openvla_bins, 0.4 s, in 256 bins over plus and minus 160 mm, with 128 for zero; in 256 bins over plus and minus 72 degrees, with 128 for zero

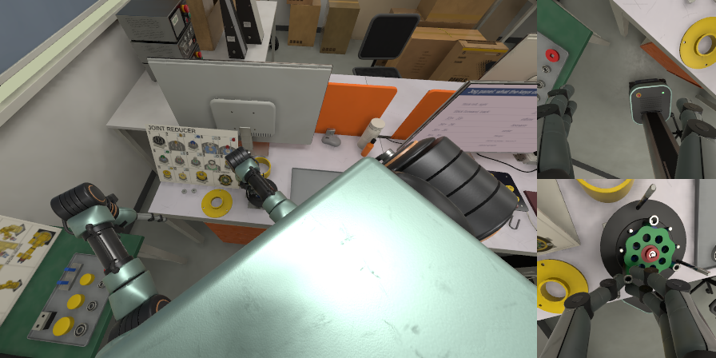R -76 46 849, 11 47 88, 96 19 -22, 0, tips 0 -9 146, 12 12 147, -12 5 145. L -430 169 643, 0 49 87, 88 -41 23, 126, tips 0 75 145, 12 -74 147, -12 -74 147. Base. Camera 886, 0 -49 -87

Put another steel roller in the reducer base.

128 131 134 128 128 128 0 128 128 128 128 128 128 128 128 128 128 128 128 128 128 128 255 128 128 128 128 128 128 128 128 128 128 128 128
